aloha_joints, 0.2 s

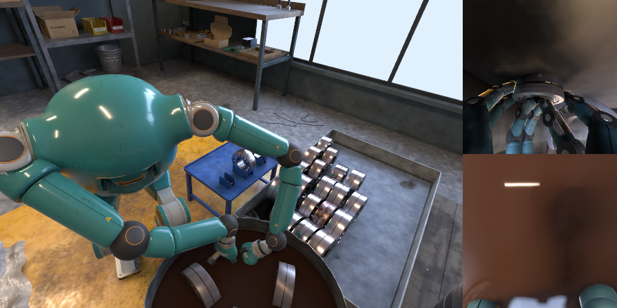R joints 105 -10 -93 52 60 -71 -106, 359 230 224, 1 0 -100, -93 -36 -1, 3, tips 0 -10 145, 12 10 146, -12 11 147. L joints 72 74 -81 88 -47 43 -34, 361 237 209, -31 -63 -71, 90 -44 -1, 72, tips 0 43 145, 12 -45 146, -12 -46 147. Torso joints 72. Base. Camera 773 -31 1114, -68 42 -60, 50 87 5
[1.265, 1.288, -1.421, 1.541, -0.823, 0.753, -0.594, 0.57, 0.000, 0.043, 0.145, 0.012, -0.045, 0.146, -0.012, -0.046, 0.147, 1.826, -0.180, -1.622, 0.910, 1.049, -1.233, -1.857, 0.03, 0.000, -0.010, 0.145, 0.012, 0.010, 0.146, -0.012, 0.011, 0.147, 0.072, 0.000, 0.000, 0.000]

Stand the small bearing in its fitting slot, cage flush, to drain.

[1.261, 1.288, -1.414, 1.536, -0.812, 0.763, -0.607, 0.45, 0.000, -0.003, 0.129, 0.012, -0.005, 0.138, -0.012, -0.007, 0.138, 1.787, -0.185, -1.586, 0.884, 1.006, -1.243, -1.381, 0.37, 0.000, -0.035, 0.151, 0.012, 0.021, 0.150, -0.012, 0.036, 0.152, 0.071, 0.000, 0.000, 0.000]
